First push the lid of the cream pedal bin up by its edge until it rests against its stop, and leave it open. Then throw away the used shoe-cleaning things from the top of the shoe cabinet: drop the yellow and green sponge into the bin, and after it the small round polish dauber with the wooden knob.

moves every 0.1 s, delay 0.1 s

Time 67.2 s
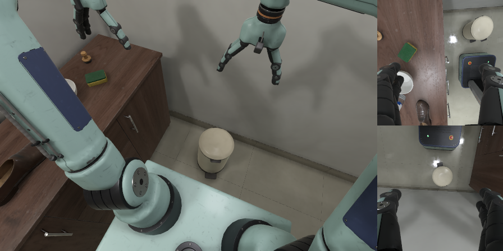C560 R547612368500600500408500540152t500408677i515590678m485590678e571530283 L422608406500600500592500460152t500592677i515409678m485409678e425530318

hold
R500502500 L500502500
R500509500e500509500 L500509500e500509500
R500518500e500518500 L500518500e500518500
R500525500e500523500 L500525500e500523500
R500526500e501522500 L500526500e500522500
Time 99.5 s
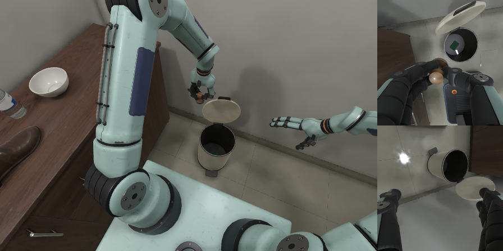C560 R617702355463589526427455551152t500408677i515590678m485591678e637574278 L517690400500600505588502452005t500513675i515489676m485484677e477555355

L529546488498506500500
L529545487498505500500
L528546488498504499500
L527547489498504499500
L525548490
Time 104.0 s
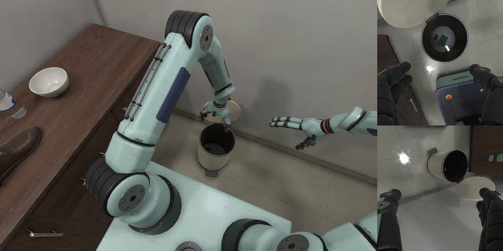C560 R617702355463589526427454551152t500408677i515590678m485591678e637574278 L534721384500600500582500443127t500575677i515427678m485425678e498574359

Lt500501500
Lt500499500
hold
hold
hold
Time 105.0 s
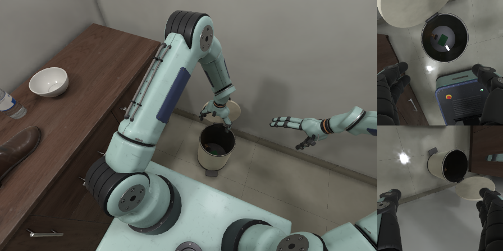C560 R617702355463589526427455551152t500408677i515590678m485591678e637574278 L534721384500600500582500443130t500577677i515425678m485424678e498574359

done
